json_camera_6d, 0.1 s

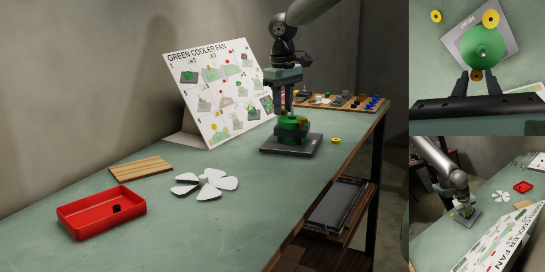R 223 -77 1125, 7 94 33, -80 25 -55, 33. Base. Camera 404, -7 -94 -33
{"arm": {"position": [0.223, -0.077, 1.125], "rotation": [0.597, 0.226, -0.770, -0.800, 0.248, -0.547], "gripper": 0.033}, "base": [0.000, 0.000, 0.000]}

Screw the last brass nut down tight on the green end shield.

{"arm": {"position": [0.223, -0.077, 1.125], "rotation": [0.597, 0.226, -0.770, -0.800, 0.248, -0.547], "gripper": 0.000}, "base": [0.000, 0.000, 0.000]}
